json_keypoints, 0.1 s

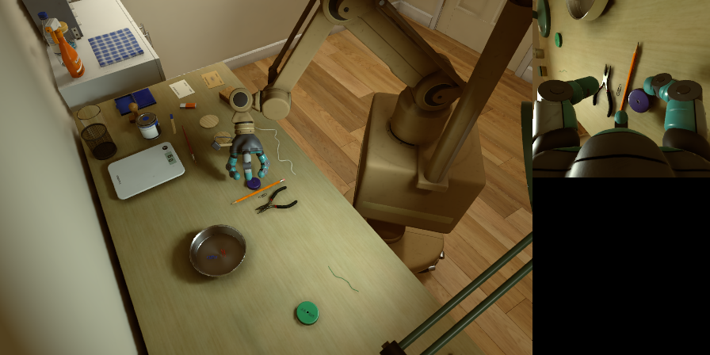R 497 275 811, -25 69 -68, 23 -64 -73, 65, tips 0 -43 117, 37 21 117, -37 21 117. Camera 236 893 1608, 20 -60 -77, -96 -27 -4
{"arm": {"points": [527.2, 192.7, 893.0, 487.3, 302.5, 842.5, 507.1, 248.2, 780.3], "thumb": [0.0, -42.6, 116.7], "index": [37.2, 21.5, 116.5], "middle": [-37.2, 21.5, 116.5]}}

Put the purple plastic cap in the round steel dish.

{"arm": {"points": [525.3, 192.2, 890.7, 485.3, 302.0, 840.1, 505.2, 247.6, 777.9], "thumb": [0.0, -43.0, 116.1], "index": [37.7, 21.3, 116.6], "middle": [-37.7, 21.3, 116.6]}}
